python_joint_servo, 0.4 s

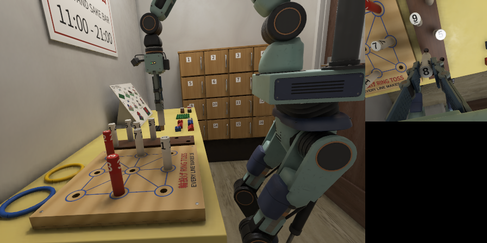R joints 1 26 4 117 -3 36 -4, 458 19 155, 1 0 -100, 17 -99 0, 25. Torso joints 382. Base. Camera 232 685 255, 20 -95 -24, -98 -19 -8
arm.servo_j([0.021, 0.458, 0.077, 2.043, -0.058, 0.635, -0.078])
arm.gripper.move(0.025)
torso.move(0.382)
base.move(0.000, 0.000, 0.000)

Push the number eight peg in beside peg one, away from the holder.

arm.servo_j([-0.010, 0.384, 0.087, 2.039, -0.051, 0.713, -0.044])
arm.gripper.move(0.000)
